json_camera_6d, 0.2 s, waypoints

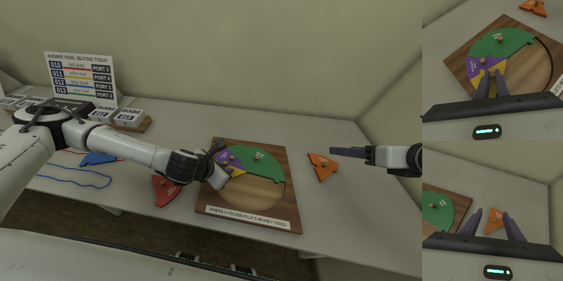R 437 33 460, 0 -2 100, 100 0 0, 60. L 63 107 531, 49 19 85, 66 56 -50, 17. Base. Head 10 48. Camera 1290, 0 -67 -74
{"right": {"position": [0.437, 0.033, 0.460], "rotation": [-0.001, -1.000, -0.016, 1.000, -0.001, 0.000], "gripper": 0.060}, "left": {"position": [0.063, 0.107, 0.531], "rotation": [0.574, -0.806, -0.145, 0.658, 0.559, -0.504], "gripper": 0.017}, "base": [0.000, 0.000, 0.000], "head": [0.176, 0.837]}

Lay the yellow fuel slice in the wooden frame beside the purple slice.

{"right": {"position": [0.437, 0.034, 0.461], "rotation": [-0.001, -1.000, -0.016, 1.000, -0.001, 0.000], "gripper": 0.060}, "left": {"position": [0.063, 0.108, 0.533], "rotation": [0.578, -0.802, -0.148, 0.652, 0.563, -0.508], "gripper": 0.036}, "base": [0.000, 0.000, 0.000], "head": [0.176, 0.836]}
